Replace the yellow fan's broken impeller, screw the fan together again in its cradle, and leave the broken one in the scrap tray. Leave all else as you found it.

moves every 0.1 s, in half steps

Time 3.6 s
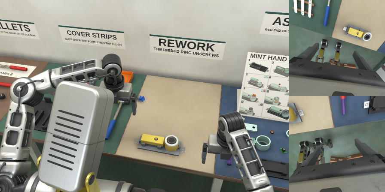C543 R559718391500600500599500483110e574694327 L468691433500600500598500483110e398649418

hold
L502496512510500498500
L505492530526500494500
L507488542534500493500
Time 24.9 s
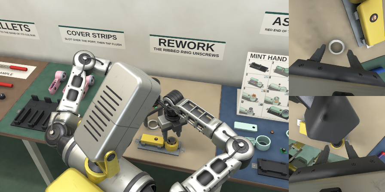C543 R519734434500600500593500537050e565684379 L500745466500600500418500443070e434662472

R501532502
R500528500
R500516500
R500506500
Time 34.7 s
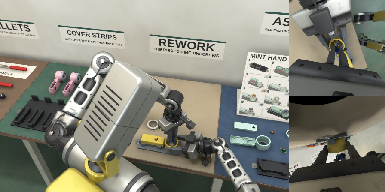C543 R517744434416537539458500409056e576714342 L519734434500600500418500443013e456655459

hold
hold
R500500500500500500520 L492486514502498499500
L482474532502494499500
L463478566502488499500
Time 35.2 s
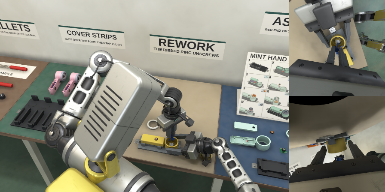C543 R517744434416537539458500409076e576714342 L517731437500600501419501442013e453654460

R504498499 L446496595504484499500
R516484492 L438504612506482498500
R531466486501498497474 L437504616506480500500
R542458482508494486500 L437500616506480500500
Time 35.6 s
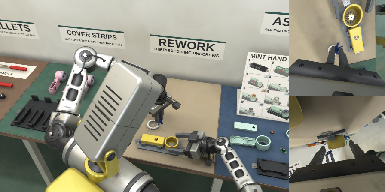C543 R521740433416538539458500409071e577712340 L505731459501600504427503431013e436654467

R546462480516488475500 L437500616506480498500
R543480484527478458500 L437502616506480498500
R536496488534468444500 L437502616506480498500e437530520
R535504491537460439500 L437502616506480498500e438534517
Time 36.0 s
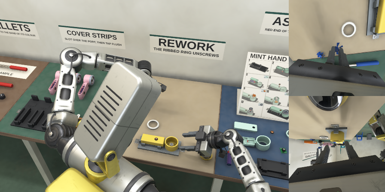C543 R530735429424555535477528407050e579705338 L491731485502600508438507422013e421659472

R533506492534456438500 L436502614506480498500e444542517
R533504492530450439500 L436500614506482498500e454538513
R532504490525446443500 L437500616506482498500
R534504489522444445500 L437500616507480495500
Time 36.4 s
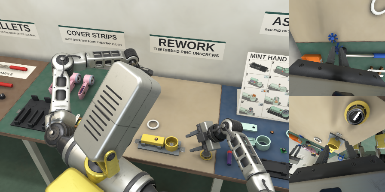C543 R537736427443578526528548417050e579699342 L477731510503599511450511414013e410667475

R536504488518440446500 L437502616507480495500
R535502491514436447500e499468526 L437502616505480496500
R537502490510434449500 L439500615505480496500
R537498490506432453500 L442500612507482497500
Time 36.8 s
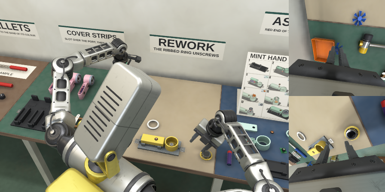C543 R544737425465592516573538443050e579693347 L465732532504599514463515408013e410672476

R536498488500430455500 L447502602507482497500
R536504488494432457500 L463516572503488497500
R532508490492438462500 L481528539502494499500
R521520494493456475500 L498520516502498499500
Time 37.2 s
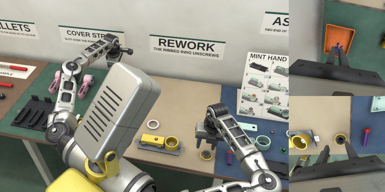C543 R553737423495600503600506494050e578689352 L454735551504598518474518405013e416678478

R509532496496476489500 L502506506
R506524498497492497500
R502510499499498498500 L502500499
hold
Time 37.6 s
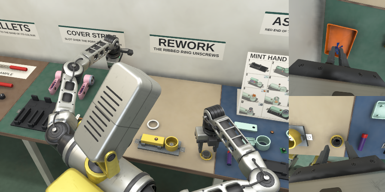C543 R555742422500600500600500505050e577691354 L454736551504598518474519405013e417679478

hold
L504514494
L508530488
L506542487
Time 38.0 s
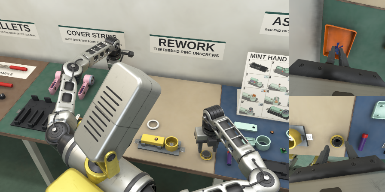C543 R554742422500600500600500505050e577691354 L455739550504598518474519405013e416679478

L505542492
L502536495496500500500
L501528497494500500500
L501516497
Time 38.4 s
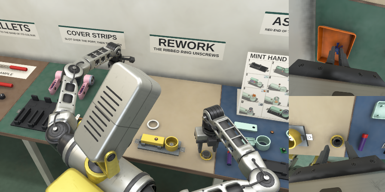C543 R555742422500600500600500505050e577691354 L456747549504599516474516405013e417683479

L499504498498500501512
hold
hold
hold
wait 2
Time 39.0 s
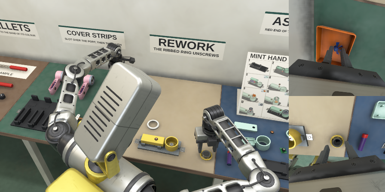C543 R555742422500600500600500505050e577691354 L456747549504599515474516405025e417683479

L500496500
L501478502
L501456502e503476497
L500446500e503468497
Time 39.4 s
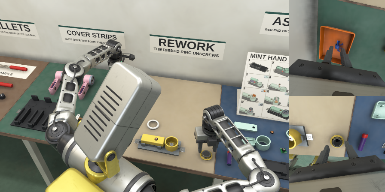C543 R555742422500600500600500505050e577690354 L456743549504599515474516405025e417681479

L499452498e501476497
R500500500 L500474500
hold
L500500500
hold
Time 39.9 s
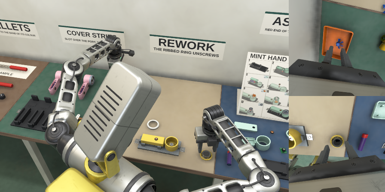C543 R554742422500600500600500505050e577690354 L456736549504599515474516405025e417678478

L501500497500500500505
L514500482499506503500
L532500460495512504500
L554500434493522505500
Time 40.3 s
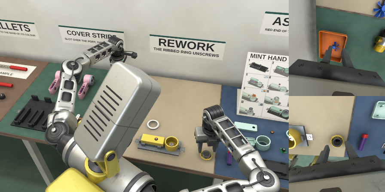C543 R555742422500600500600500505050e577690354 L461736543503599513468513406030e417676478

L572500415491528505500
L578500402490530506500
L580500401487532505500
L579504404488530502500
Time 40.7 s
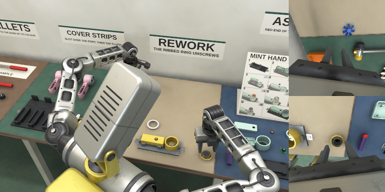C543 R555742422500600500600500505050e577690354 L478736522501600505446504416030e419673477

L573508410488528502500
L547522439493520503500
L523534472496510501500e517506500
L507528491
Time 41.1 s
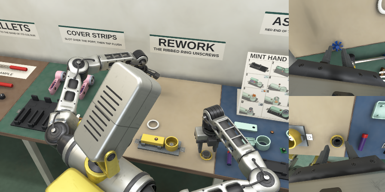C543 R554742422500600500600500505050e577690354 L487741511500600500436500423030e424673477

hold
hold
hold
hold
L493514503
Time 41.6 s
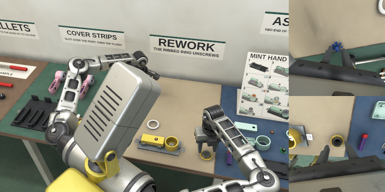C543 R555742422500600500600500505050e577690354 L487742511500600500437500423030e424673477

L488530502
L490538502
L496532501
L500518500
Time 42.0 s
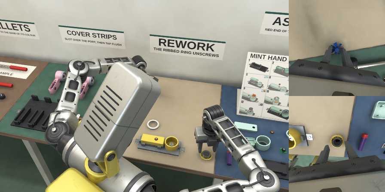C543 R555742422500600500600500505050e577690354 L485749511500600500437500423030e423676478

L500506500500500500478
hold
hold
hold
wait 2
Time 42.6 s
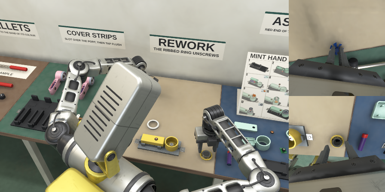C543 R555742422500600500600500505050e577690354 L485749511500600500437500423013e423677478

L500498500
L500476500
L503450492
L516438464500506500500
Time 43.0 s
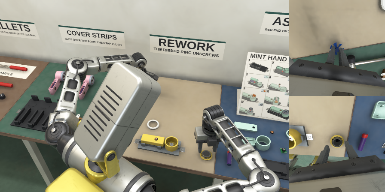C543 R554742422500600500600500505050e577690354 L485742510500600500436500423013e423674477

L530442433500512500500
L543462404500516500500
L551482386500516500500e522470490
L552492379498518501500e534472487
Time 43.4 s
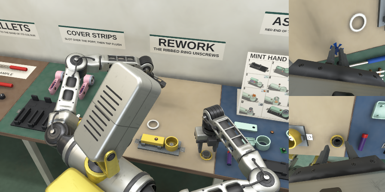C543 R554742422500600500600500505050e577690354 L494735492500600501429501430013e424667475

L552492379498518501500
L554492379498518501500
L554492379499520498500
L552492379499520498500
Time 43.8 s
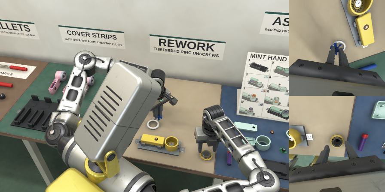C543 R555742422500600500600500505050e577690354 L505734465500600500419500441013e435663472

L552492379500518500500
L551492382498518501500
L548496390498518501500
L536506420499512498500
